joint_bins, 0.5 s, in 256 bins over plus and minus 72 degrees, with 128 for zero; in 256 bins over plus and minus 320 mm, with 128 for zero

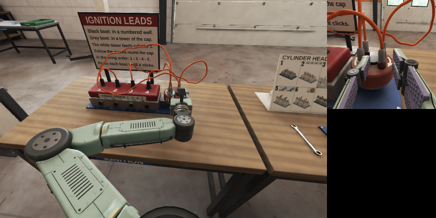R joints -66 91 92 140 -6 -77 88, 778 -8 139, 99 6 -13, 6 -100 2, 40. Torso joints 559. Base. Camera 240 10 498, 76 8 -65, 11 -99 0

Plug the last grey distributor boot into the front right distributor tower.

133 140 100 124 63 112 142 84 128 128 128 128
